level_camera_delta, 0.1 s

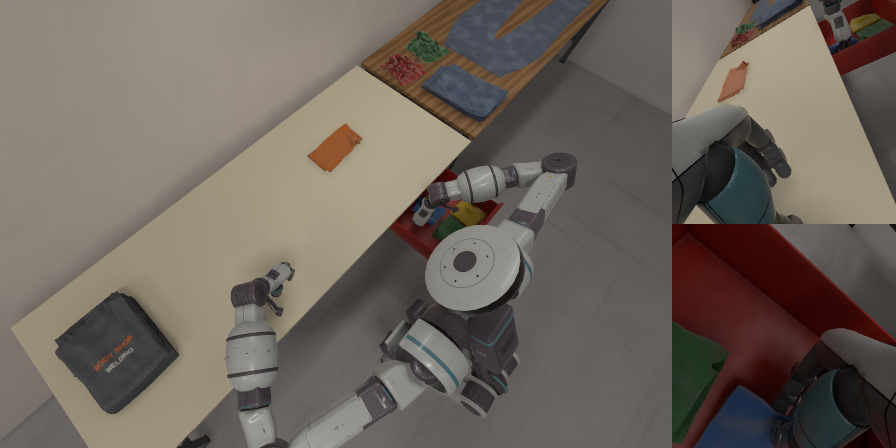R 462 1497 752, 26 85 46, -64 50 -58, 6, tips 22 44 153, 30 71 154, 6 70 154. L -167 1243 337, 0 100 -1, -43 0 -90, 44, tips 21 -26 153, 30 -90 154, 6 -90 154. Base. Camera 2178, 2 90 43, 100 -2 0

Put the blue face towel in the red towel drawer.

R492510491495499505494t501512496i500493498m500497499 L500500500500500500501t500500500i500500500m500500500 B500500500
